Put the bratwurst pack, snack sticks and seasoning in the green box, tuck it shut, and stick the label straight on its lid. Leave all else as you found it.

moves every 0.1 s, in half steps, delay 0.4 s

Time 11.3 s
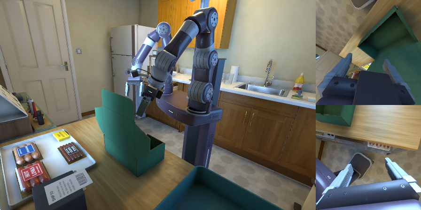C520 R462573496495590458406509532094e508468520 L486560404463590522480515403094e549466429

hold
R500496500 L500496500
R500486500e500488500 L500486500e500488500
R502474501e498474499 L502474501e500474500
R502462501e497462501 L502462501e498460499
R502454501e502456501 L502454501e500456500
R500444500e509452500 L500444500e504454505
R500444500e509454500 L500444500e504456505
R502450501e504456500 L500450500e502456501
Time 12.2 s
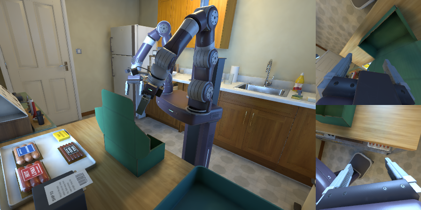C520 R462570496495590458406509532094e509465520 L486557404463590522481515403094e549464429

R502456501e500456500 L502456501e500456500
R500456500e500456500 L502456501e500456500
R500458500e497456501 L500458500e498456499
R500458500e497456501 L500458500e498456499
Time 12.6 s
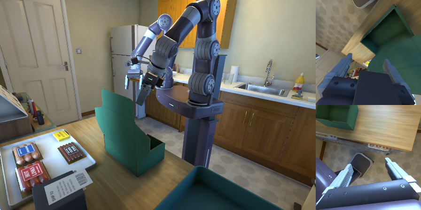C520 R462560496495591458406509532094e510456520 L486546404463590522481515403094e550454430

R500456500e498456499 L500456500e498456499
R500456500e500456500 L502456501e500456500
R502454501e500456500 L502454501e500456500
R502454501e500456500 L502454501e500456500
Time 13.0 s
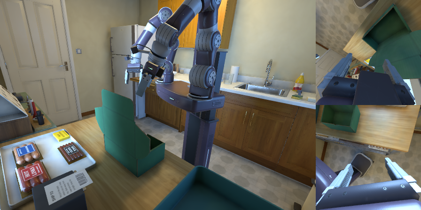C520 R462551496495591458406509532094e510447520 L486537404463590522481515403094e550445430

R502456501e498456499 L500456500e498456499
R500456500e498456499 L500456500e498456499
R500456500e498456499 L500456500e498456499
R500462500e493458501 L502462501e497456496
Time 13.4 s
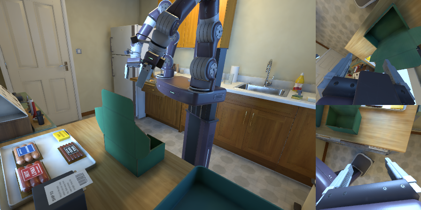C520 R462543496495591458406509532094e510438520 L486529404463590522481515403094e550436430

R502474501e488466501 L502476501e494464495
Re493482501 L500488500
R500496500 L500496500
hold
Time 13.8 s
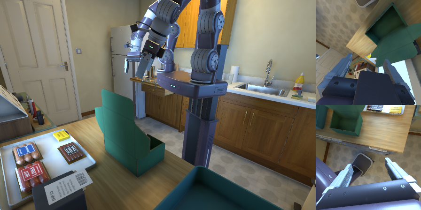C520 R462533496495590458406509532094e510428520 L486519404463590522481515403094e550427429

hold
hold
hold
B499498504
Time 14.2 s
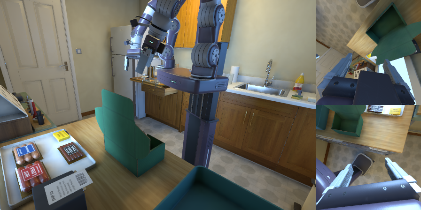C520 R462530496495591458406510532094e508424520 L486516404463590522481515403094e549422429

B497495509
B495492514
B494489519
B492486524
B490483530
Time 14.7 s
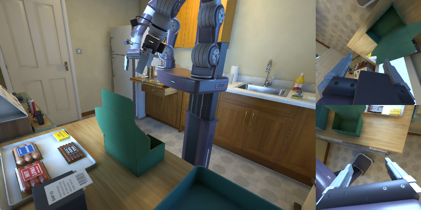C520 R462529496495591458406509532094e508424520 L486516404463590522481515403094e549422429

B489481535
B488478539
B486475544
B485472549
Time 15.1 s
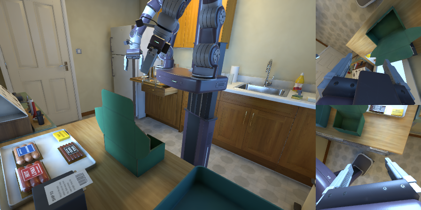C520 R462529496497591458404509528094e507424523 L490516405462590520485515402094e552422434

B484469554
B483467558
B481465561
B480462565
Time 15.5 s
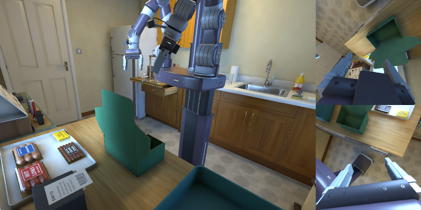C520 R461529496502591458402509516094e503424528 L500516410459590515497516401094e558422445

B479460569
B479458573
B478457576
B477455578
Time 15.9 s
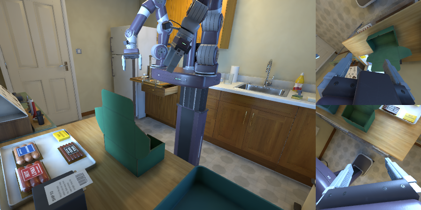C520 R460529497509591458400509500094e496424535 L513516418457590509513515402094e564422462

B476453581
B476451583
B475450586
B475450587
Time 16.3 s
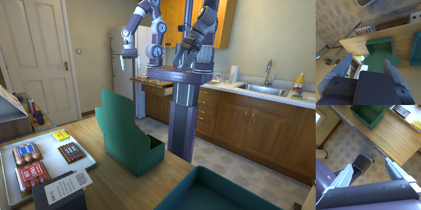C520 R459529498516591461402509482094e486424543 L525516430456590501530515406094e568422485

B475449589
B474448590
B474447590
B474447590
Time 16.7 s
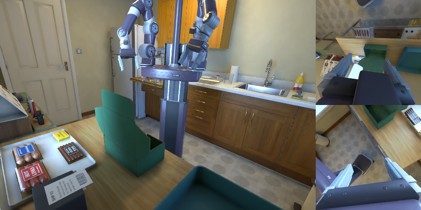C520 R458529499525591465409509460094e473424549 L538516448457590491551515416094e566422512

B474447591
B474447591
B474447591
B474448590
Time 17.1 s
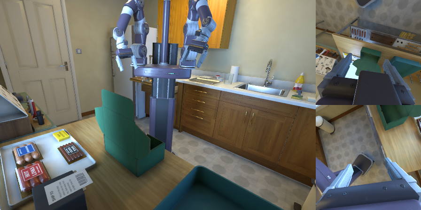C520 R456529499534591474424509435094e458424551 L547516473462590479574515434094e557422540

B475449589
B475449587
B475450586
B476452584
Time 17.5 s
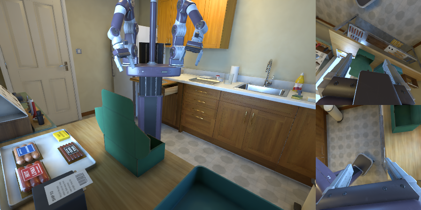C520 R453529499539591484444509418094e442424550 L548516497469590470588515455094e541422564

B477453581
B477454578
B477456576
B479458573
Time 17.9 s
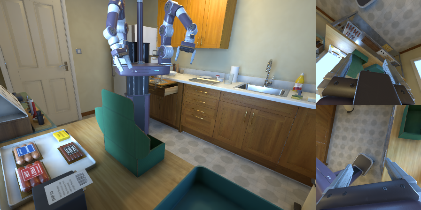C520 R452529498542591494466509406094e428424545 L544516520478590463597515479094e520422584

B480460570
B480462566
B481465562
B483467558
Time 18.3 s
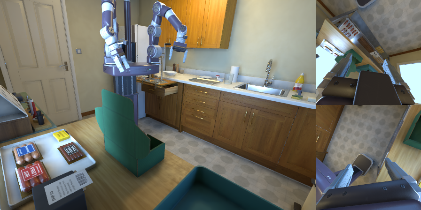C520 R450529497542591504489509401094e417424537 L535516539487590459599515502094e497422596

B484469554
B484472550
B486474545
B488477540
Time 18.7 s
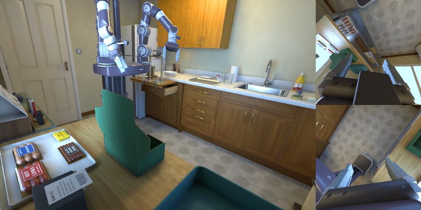C520 R449529495541590512508510401094e409424528 L524516554495590457597515521094e477422602

B489480535
B490483530
B492486525
B494489520
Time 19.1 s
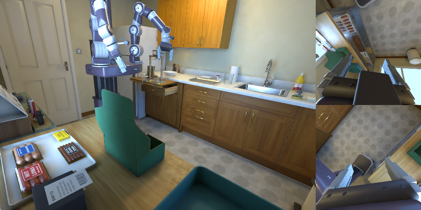C520 R449529494539590517521510403094e404424521 L516516562501590457593515533094e460422604

B495492515
B497494510
hold
hold
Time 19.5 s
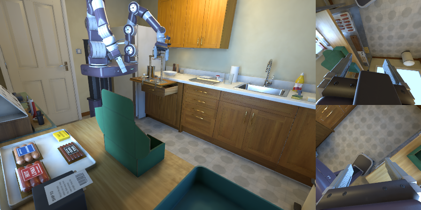C520 R449529493537590521531510405094e402424516 L508516568505590457589515543094e450422603

hold
hold
hold
hold
